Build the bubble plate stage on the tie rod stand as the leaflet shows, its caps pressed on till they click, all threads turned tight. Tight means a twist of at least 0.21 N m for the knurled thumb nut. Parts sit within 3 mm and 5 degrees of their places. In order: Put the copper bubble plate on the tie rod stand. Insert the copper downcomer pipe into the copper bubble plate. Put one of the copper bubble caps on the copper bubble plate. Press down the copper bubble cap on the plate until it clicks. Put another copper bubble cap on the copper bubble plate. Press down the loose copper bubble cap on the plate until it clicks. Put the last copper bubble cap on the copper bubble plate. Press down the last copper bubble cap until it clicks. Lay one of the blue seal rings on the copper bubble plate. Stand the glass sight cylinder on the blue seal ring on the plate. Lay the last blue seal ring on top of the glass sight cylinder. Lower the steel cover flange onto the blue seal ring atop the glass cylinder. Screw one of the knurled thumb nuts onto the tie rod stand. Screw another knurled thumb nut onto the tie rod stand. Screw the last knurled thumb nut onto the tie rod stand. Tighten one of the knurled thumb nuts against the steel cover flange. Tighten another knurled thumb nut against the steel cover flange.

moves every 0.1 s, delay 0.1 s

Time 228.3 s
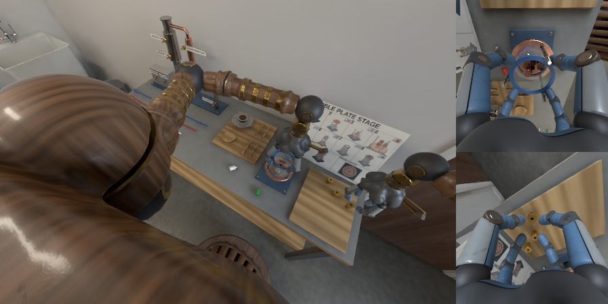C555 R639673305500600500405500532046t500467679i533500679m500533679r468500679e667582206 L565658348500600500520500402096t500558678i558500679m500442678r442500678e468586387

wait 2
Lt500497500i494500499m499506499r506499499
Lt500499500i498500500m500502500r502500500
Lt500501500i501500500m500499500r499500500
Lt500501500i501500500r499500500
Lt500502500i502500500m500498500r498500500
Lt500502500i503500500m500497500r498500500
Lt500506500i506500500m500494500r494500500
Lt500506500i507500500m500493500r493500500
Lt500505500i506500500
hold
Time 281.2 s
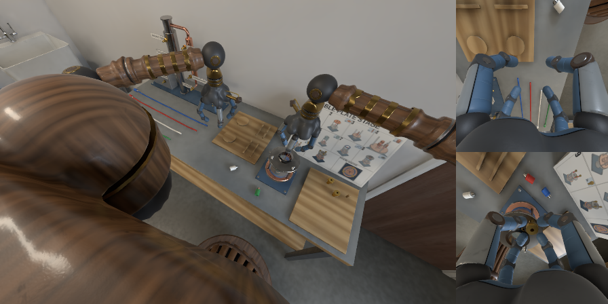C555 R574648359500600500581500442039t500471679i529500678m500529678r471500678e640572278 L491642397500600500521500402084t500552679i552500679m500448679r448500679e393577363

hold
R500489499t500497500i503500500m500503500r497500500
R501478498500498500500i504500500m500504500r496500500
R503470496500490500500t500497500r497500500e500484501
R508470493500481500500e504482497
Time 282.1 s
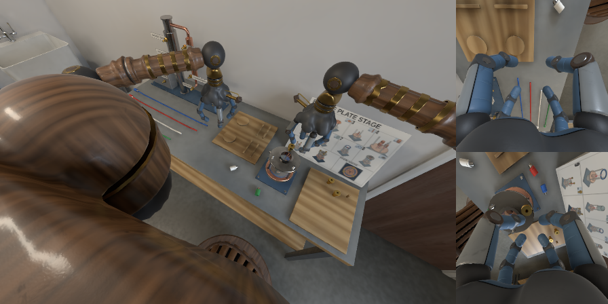C555 R585638351500600500598500481046t500467679i533500678m500533678r467500679e650567266 L491641397500600500521500402084t500552679i552500679m500448679r448500679e393577363

R545522467500469500500e525513459
R544522467499469500500e522509460
R544522467499469500500e520508459
R544521468500469500500e518509457
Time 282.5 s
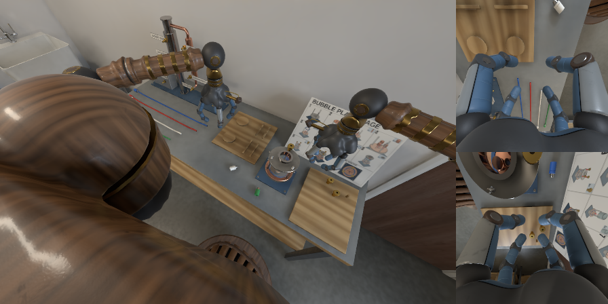C555 R604649337500600500596500529046t500467679i533500678m500533678r467500679e660572246 L491642397500600500521500402084t500552679i552500679m500448679r448500679e392577363

R545522468500468500500e515509458
R544522468500469500500e512505461
R538522472500472500500
R530522478500475499500
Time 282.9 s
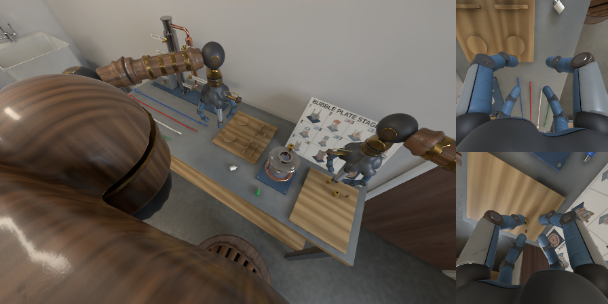C555 R623660324500600500572500569046t500467679i533500678m500533678r467500679e666575227 L491642397500600500521500402084t500552679i552500679m500448679r448500679e392577363

R517523487499480499500
R506523495500485500500
R501520498500492500500e498509504
R500513499e498505506
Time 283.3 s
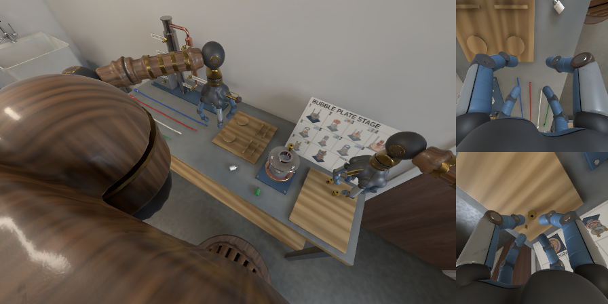C555 R630669319499600500551500586046t500467679i533500678m500533678r467500679e666579223 L491642398500600500521500402084t500552679i552500679m500448679r448500679e392577363

R500506499
hold
hold
hold
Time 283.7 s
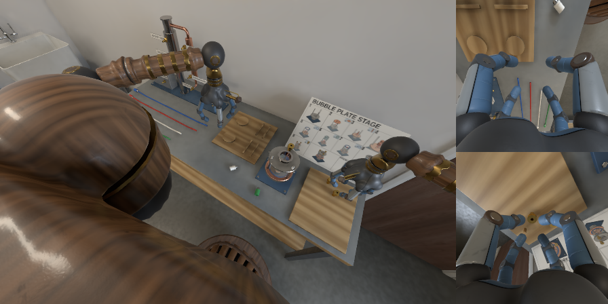C555 R630673319500600500549500587046t500467679i533500678m500533678r467500679e666580224 L491642398500600500521500402084t500552679i552500679m500448679r448500679e392577363

hold
R500504499500497500500
R500510499500495500500
R500517498500494500500
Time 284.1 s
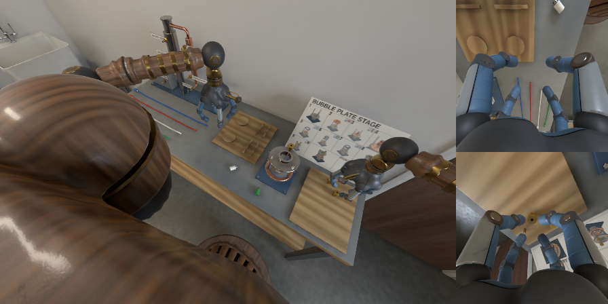C555 R630675319500600500546500589046t500467679i533500678m500533678r467500679e666581224 L491642398500600500521500402084t500552679i552500679m500448679r448500679e392577363

R501522498500493500500
R500521499501495500500e497510505
R500517499
R500513498
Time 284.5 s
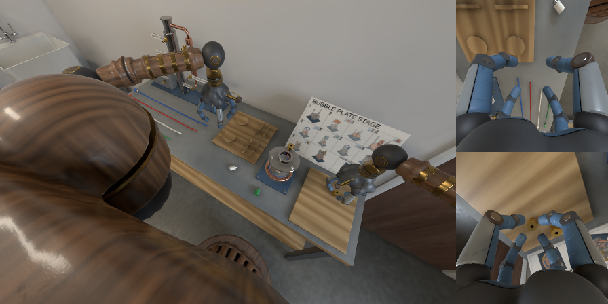C555 R630683319500600500540500592046t500467679i533500678m500533678r467500679e665585225 L491642398500600500521500402084t500552679i552500679m500448679r448500679e392577363

R500509498
R500505499
R500501499
hold
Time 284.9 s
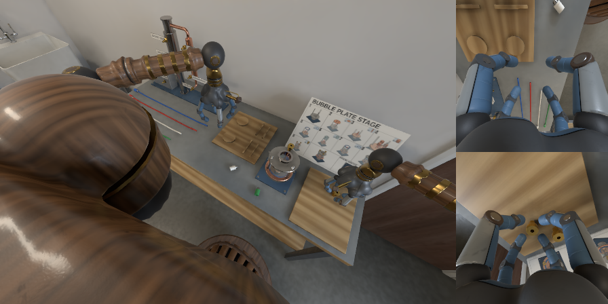C555 R630687319500600500540500592046t500467679i533500678m500533678r467500679e665588225 L491642398500600500521500402084t500552679i552500679m500448679r448500679e392577363

hold
Rt500503500i498500500m500498500r502500500
Rt500509500i492500500m500493500r508500500
Rt500512500i489500500m500489500r511500500
Rt500513500i488500500m500489500r512500500
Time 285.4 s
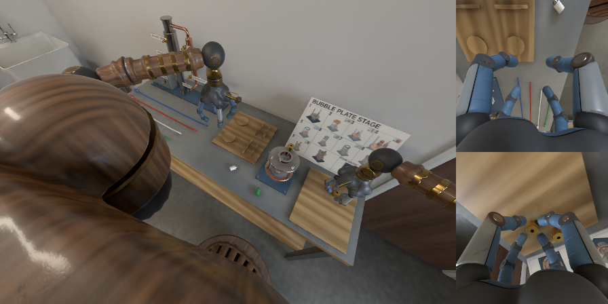C555 R630687319500600500540500592037t500473679i529500679m500529679r471500679e665588225 L491642398500600500521500402084t500552679i552500679m500448679r448500679e392577363

Rt500506500i489500500m500488500r511500500
Rt500500499i498500500m500499500r505500500
Rt500505497i495500497m500495497r505500497
Rt500510495i489501493m500490493r510500493
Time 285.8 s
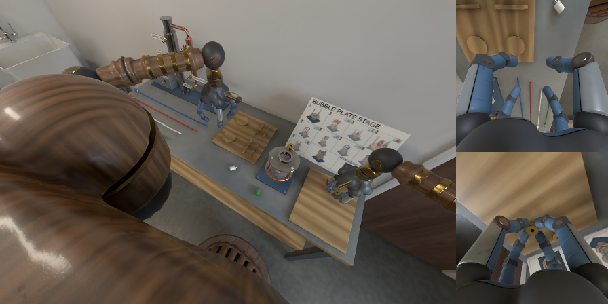C555 R630687319500600500540500592025t500479679i522499680m500523680r479500680e665587225 L491642398500600500521500402084t500552679i552500679m500448679r448500679e392577363

Rt500511495i486501492m500487493r512500492
Rt500508496i489500494m500489494r510500494
hold
hold
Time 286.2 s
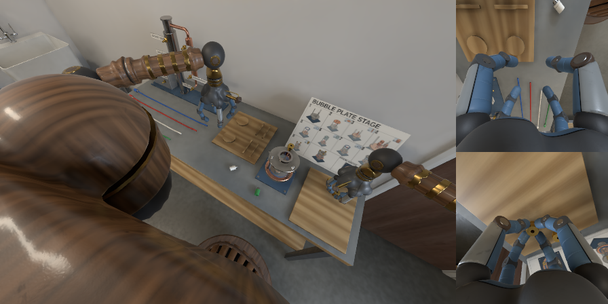C555 R630687319500600500540500592023t500481679i521500679m500523679r479500679e665588225 L491642398500600500521500402084t500552679i552500679m500448679r448500679e392577363

R500492498500498500500i489501494m500488494
R500484499500495500500t500508496r511499494
R499478499500485500500i488501494
R498475499500476500500t500509496m500487494r512499494e502479506
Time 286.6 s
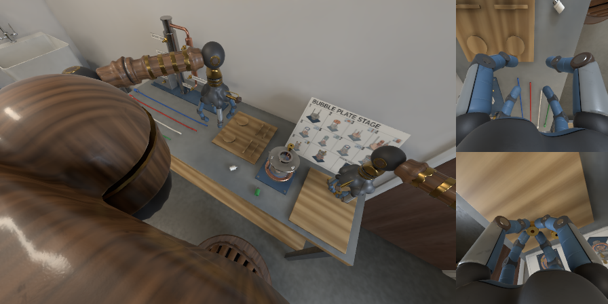C555 R630681319500600500529500596023t500481679i521500679m500523679r479500678e665584225 L491642398500600500521500402084t500552679i552500679m500448679r448500679e392577363

R494475501500471500500t500510495i486501492m500485492r513499493e501478509
R488477504500470500500i485501492r514499493e500482510
R483480505500470500500e498486514
R481482506500469500500e497488516
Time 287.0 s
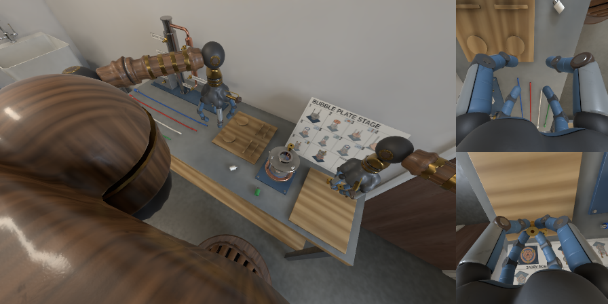C555 R625671321500600500484500599022t500481679i521500679m500523678r479500678e666575228 L491642398500600500521500402084t500552679i552500679m500448679r448500679e392577363

R479483507500469500500e496489518
R479483507500470500500e496489517
R479483506500470500500e495488518
R479483506500470500500
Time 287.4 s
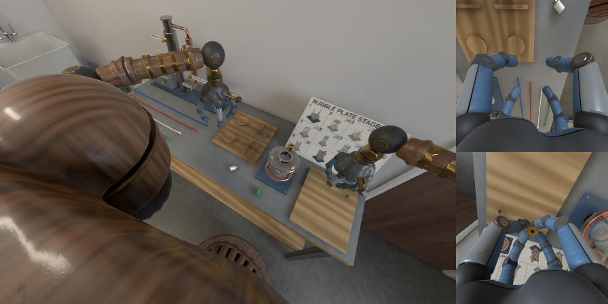C555 R616664325500600500440500580022t500481679i521500679m500523678r479500679e664569235 L491642398500600500521500402084t500552679i552500679m500448679r448500679e392577363

R479483506500470500500
R478483506500470501500
R478484507500469501500e492491519
R479484507500469500500e492490520
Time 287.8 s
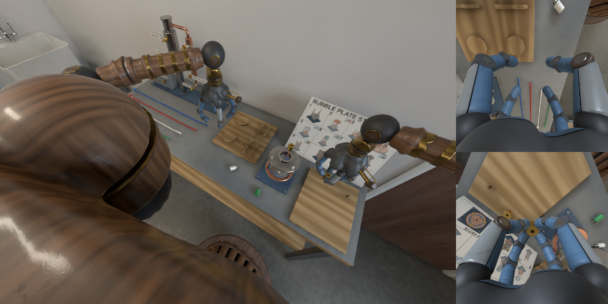C555 R607658328500600500413500549022t500481679i521500679m500523678r479500679e663566240 L491642397500600500521500402084t500552679i552500679m500448679r448500679e392577363

R478484507500470500500e492491519 Le502498502
R478485506500470500500e492493518
R478485506500470500500e491494518 Le503504502
R478483507500470501500e490492519
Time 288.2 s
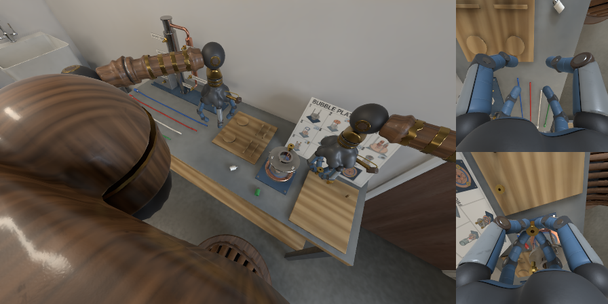C555 R596650332500600500400500498022t500481679i521500679m500523678r479500679e658561250 L491642397500600500521500402084t500552679i552500679m500448679r448500679e392577363

R477485507500470501500
R477485507500470500500
R478485507500470500500e489494519
R478485507501469500500e489495518
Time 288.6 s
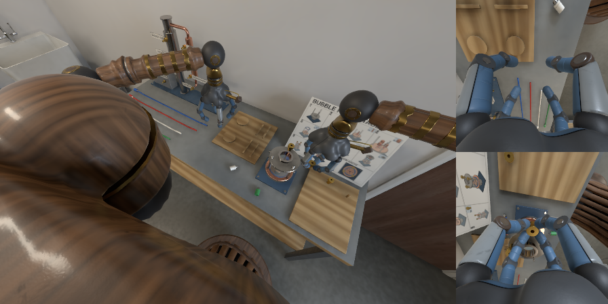C555 R587644335500600499409500458022t500481679i521500679m500523678r479500679e655558256 L491642397500600500521500402084t500552679i552500679m500448679r448500679e392577363

R477485507501469500500e488497519
R477486507500470501500e487496519
R477487507500470501500e487495518
R477487507500470500500
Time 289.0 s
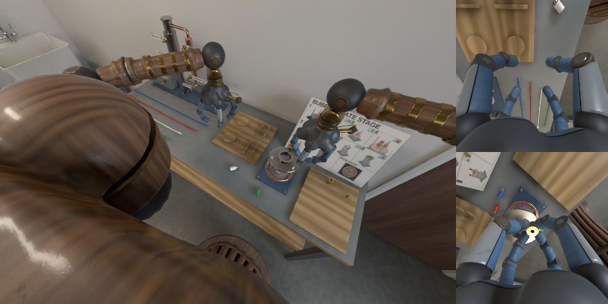C555 R577638339500600500439500421022t500481679i521500679m500523678r479500679e650555264 L491642397500600500521500402084t500552679i552500679m500448679r448500679e392577363

R477486507501470500500
R477487507501470500500
R477487507500470500500e484497519
R476487507500469500500e483495519
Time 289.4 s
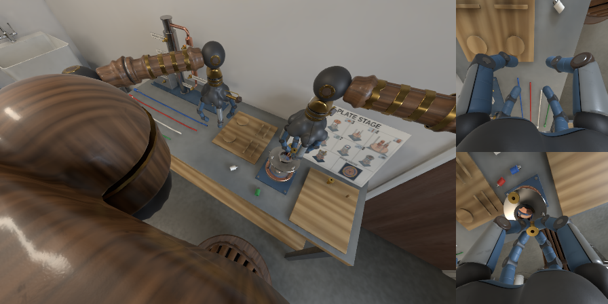C555 R565632343500600500487500401022t500481679i521500679m500523678r479500679e643554274 L491642397500600500521500402084t500552679i552500679m500448679r448500679e392577363

R476488507500469500500e483499519
R477489507500470500500e483500518
R479493506501470501500e485501515
R483499505501470501500e487505513
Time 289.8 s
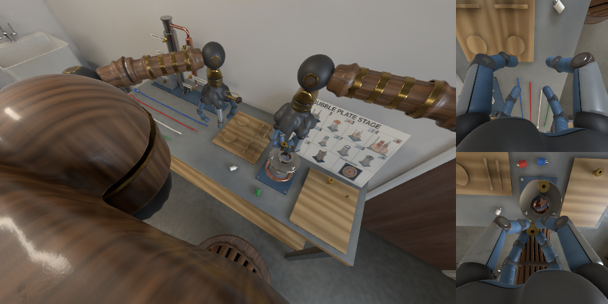C555 R555628347500600500534500406022t500481679i521500679m500523678r479500679e636553281 L491642397500600500521500402084t500552679i552500679m500448679r448500679e393577363

R490509502500471500500e491511510
R497519499500475500500e497516505
R500525498501485501500e500518502
R501526498e499516502
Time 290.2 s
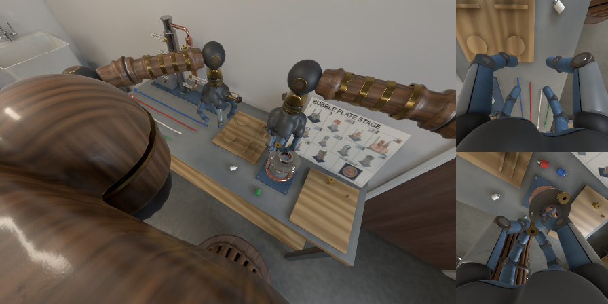C555 R553636348500600500565500424022t500481679i521500679m500523678r479500679e634559283 L491642397500600500521500402084t500552679i552500679m500448679r448500679e393577363

R500520498
R500512498
R500505498
Rm501485492r514500492
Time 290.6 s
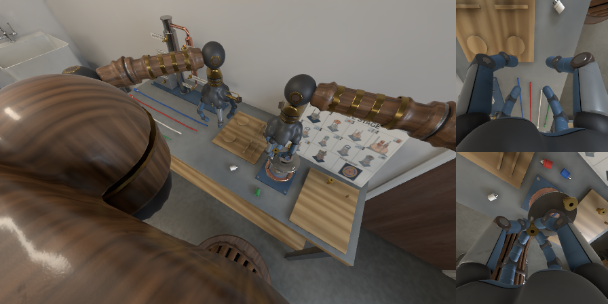C555 R552643348499600500565500424022t500481679i521500679m500523678r479500679e634562283 L491642397500600500521500402084t500552679i552500679m500448679r448500679e393577363

R500499499500500500500
hold
hold
hold
R500502498
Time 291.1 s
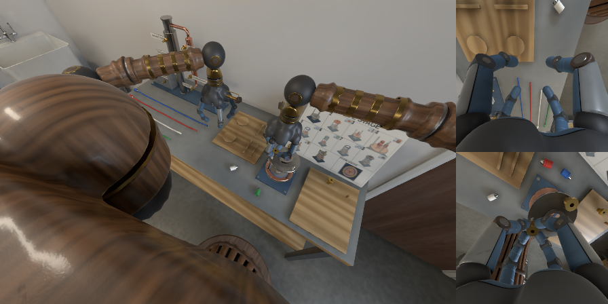C555 R552643348500600500565500424022t500481679i521500679m500523678r479500678e634562284 L491642397500600500521500402084t500552679i552500679m500448679r448500679e393577363

R499505499
R499506499
R500507498
R501508498
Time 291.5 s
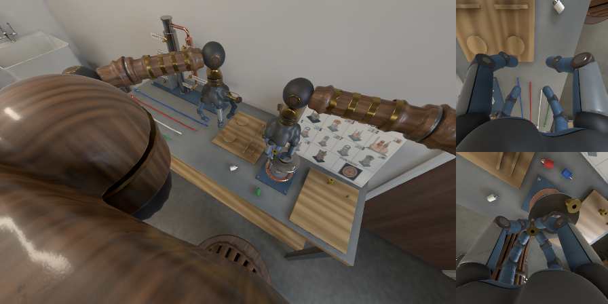C555 R552645348499600500565500424022t500481679i521500679m500523678r479500678e634564284 L491642397500600500521500402084t500552679i552500679m500448679r448500679e393577363

R501508498
hold
hold
Ri485503492r513500493
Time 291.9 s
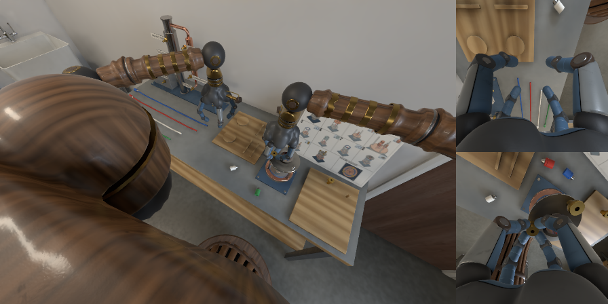C555 R552648348499600500565500424022t500481679i521499679m500523678r479500678e634566284 L491642397500600500521500402084t500552679i552500679m500448679r448500679e393577363

R501500498
R501500498500503500500
R501500498500520500500e498499502
R501500498500538500500
R500500498500546500500e499503501
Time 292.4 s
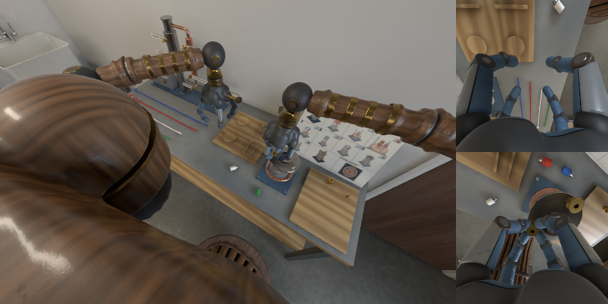C555 R552648348499600500548500412022t500481679i521500678m501522678r479501678e634566284 L491642397500600500521500402084t500552679i552500679m500448679r448500679e393577363

R500500497500547500500e498501502
R500500497499547500500
R500500497499547500500e498501502
R500500497500547500500
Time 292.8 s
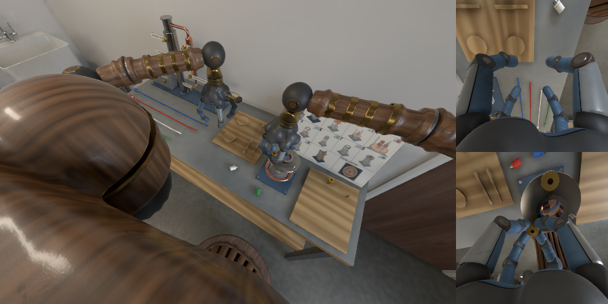C555 R552648348500600500487500401022t500481679i521500679m501522678r479501678e634566284 L491642397500600500521500402084t500552679i552500679m500448679r448500679e393577363

R500499497500547500500m499486493r513498493
R499499497500547500500e499504501
R499499498500547500500e498500502
R499499498500547500500
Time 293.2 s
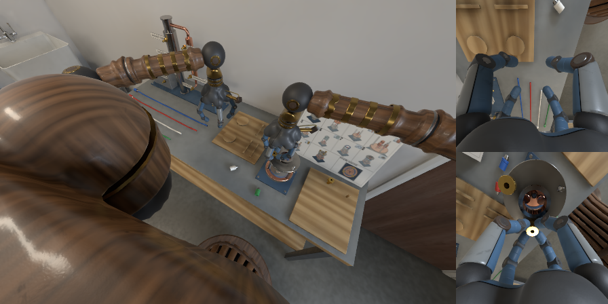C555 R553648348500600501425501434022t500481679i521500678m500522678r479500678e634567283 L491642397500600500521500402084t500552679i552500679m500448679r448500679e393577363

R499499498500547501500e499503501
R499499498500546501500
R499499498500546500500e499503501
R499499499500547500500
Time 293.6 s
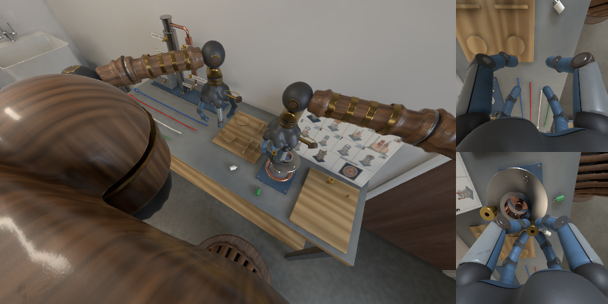C555 R553647348500600501400500501022t500481679i521500678m500522678r479500678e634566284 L491641397500600500521500402084t500552679i552500679m500448679r448500679e393577363

R499499499500547500500e499502501
R499499499500547500500
R499499499500547500500e499503501
R499498499501546500500
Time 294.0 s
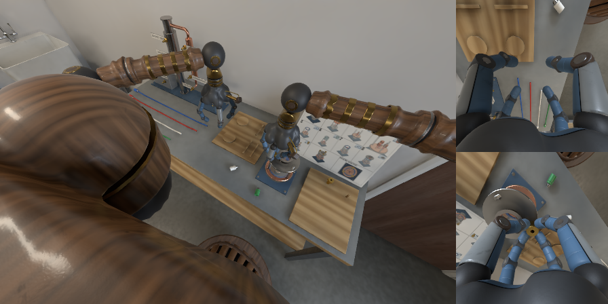C555 R553648348501600500426501567022t500481679i521500678m500522678r479500678e634568284 L491642397500600500521500402084t500552679i552500679m500448679r448500679e393577363

R500498499501546500500e500503500
R500498500501547501500
R500498500501547500500e500502500
R500498500500547500500
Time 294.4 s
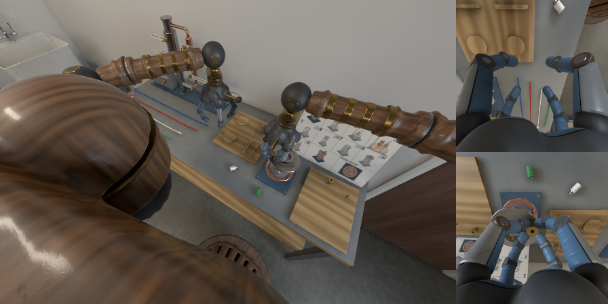C555 R552648348501600500488500599022t500481679i521500678m500522678r479500678e634569284 L491642397500600500521500402084t500552679i552500679m500448679r448500679e393577363

R500498500500546500500e499501501
R501498499501546500500
R501498499501547500500e501503499
R501498499501547500500
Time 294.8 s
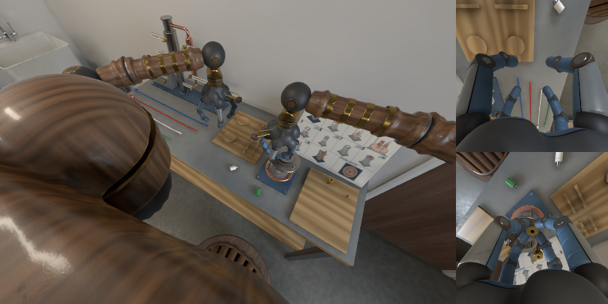C555 R552648348500600499564500577022t500481679i521500678m500523678r479500678e634570284 L491642397500600500521500402084t500552679i552500679m500448679r448500679e393577363

R501498499500547500500e500503500
R501498499500547500500
R501497499500547500500e500503500
R502497498500546500500
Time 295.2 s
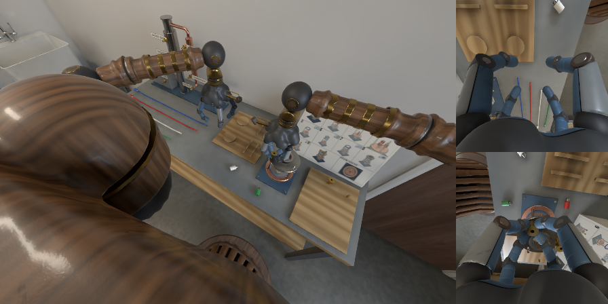C555 R552647348500600499597501524022t500481679i521500678m500523678r479500678e634571284 L491642397500600500521500402084t500552679i552500679m500448679r448500679e393577363

R502498498500545499500e500502500
R501497498500531499500
hold
hold
